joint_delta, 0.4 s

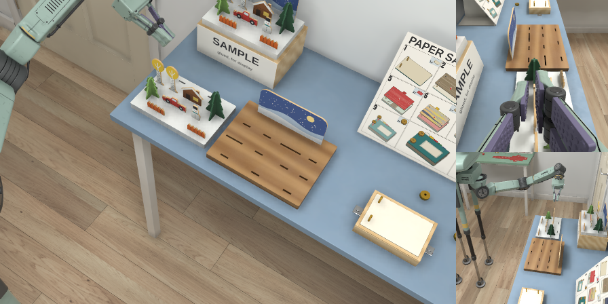R joints -37 82 52 71 61 92 52, 811 -116 199, -6 -84 -53, -100 8 0, 8. Torso joints 577. Base. Camera -33 -696 1201, 51 23 -83, 48 -88 5

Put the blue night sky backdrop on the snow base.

R595543509461510443460508 B500500500
